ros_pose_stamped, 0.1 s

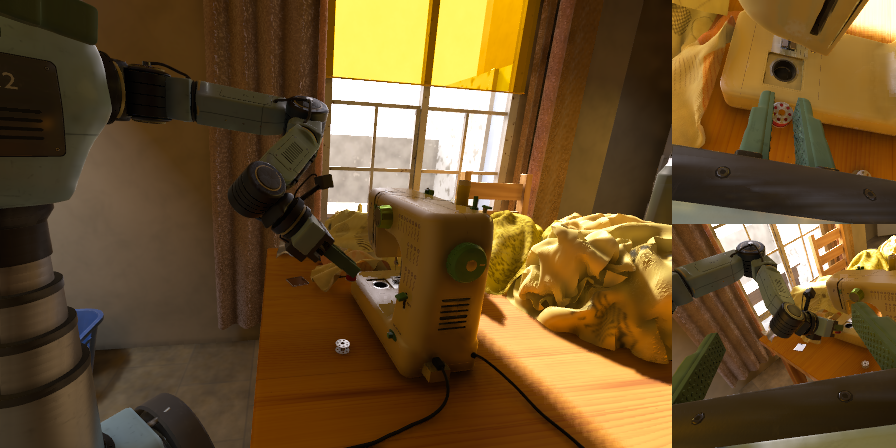R 433 -40 364, -16 98 -7, 98 15 -12, 110. L 459 346 84, 52 56 -64, 73 -68 0, 18. Camera 735 -111 295, -54 80 -24, 82 57 5
right_pose: {position: {x: 0.4335, y: -0.0404, z: 0.3637}, orientation: {x: -0.507, y: -0.527, z: -0.409, w: 0.546}}
right_gripper: {position: 0.1100}
left_pose: {position: {x: 0.4585, y: 0.3462, z: 0.0844}, orientation: {x: -0.831, y: -0.362, z: -0.388, w: 0.167}}
left_gripper: {position: 0.0179}

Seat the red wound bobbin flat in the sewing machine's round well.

right_pose: {position: {x: 0.4335, y: -0.0405, z: 0.3638}, orientation: {x: -0.507, y: -0.527, z: -0.409, w: 0.546}}
left_pose: {position: {x: 0.4639, y: 0.3523, z: 0.0844}, orientation: {x: -0.831, y: -0.361, z: -0.388, w: 0.167}}
left_gripper: {position: 0.0131}
